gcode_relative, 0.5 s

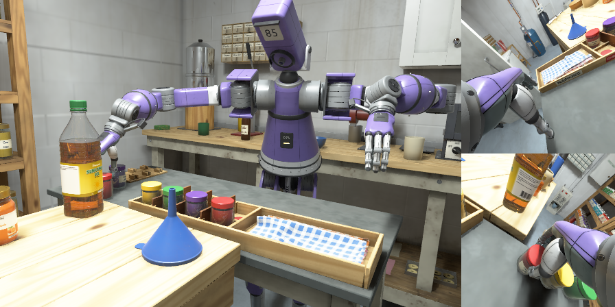R 558 -493 70, 0 0 -100, 96 -29 0, 49, tips 15 15 124, 21 79 125, 4 79 126, -13 74 122. L 492 268 162, 9 -1 -100, -99 11 -9, 96, tips 15 12 123, 21 -106 124, 4 -106 125, -12 -107 121. Base. Camera 1385 151 333, -94 -27 -18, -28 96 3

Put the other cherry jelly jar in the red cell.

T1 G91 G1 X-0.4 Y0.1 Z8.9 A0.0 B0.0 C0.0 S33.2
T1 M100 (thumb) 0.0 2.5 -1.1
T1 M100 (index) 0.6 -4.0 -0.6
T1 M100 (middle) -0.1 -4.0 -0.7
T1 M100 (ring) 0.0 -1.2 0.0
